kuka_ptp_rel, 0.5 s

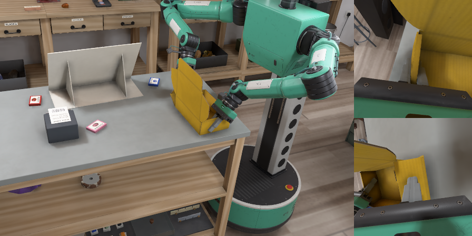R joints 77 57 -90 130 -123 57 -86, 512 -143 959, 42 39 -82, -12 -87 -48, 0. L joints 96 36 -125 123 30 -62 105, 558 127 888, 62 -11 -78, -14 -99 2, 9. Torso joints 654. Base. Camera 1504 1095 1823, -51 -65 -56, -81 58 7

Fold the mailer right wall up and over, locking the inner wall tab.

R: PTP_REL {A1 4.78, A2 -19.71, A3 -3.88, A4 -2.52, A5 -10.70, A6 25.54, A7 10.95}
R: GRIP(0.3)
L: PTP_REL {A1 0.05, A2 0.03, A3 0.01, A4 0.15, A5 -0.03, A6 -0.11, A7 0.05}
L: GRIP(0.0)
